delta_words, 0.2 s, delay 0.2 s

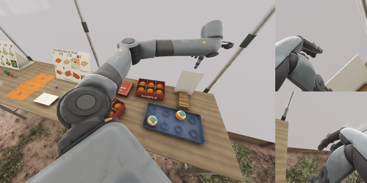R 515 171 57, 0 100 0, 75 0 66, 43, tips 17 6 124, 27 86 125, 6 44 75, -13 40 67. L 381 306 538, 5 100 6, -45 7 -89, 96, tips 17 13 122, 29 -104 124, 6 -107 125, -18 -107 121. Base. Head 48 48. Camera 640, 0 74 67, 100 0 0

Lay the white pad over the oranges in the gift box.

R right 0 open 1t500500500i500500500m500500500r500500500 L left 10 down 6 near 10 tipnear 5 ccw 5 tipleft 3t500500500i500497499m500501500r500500500 B500500500
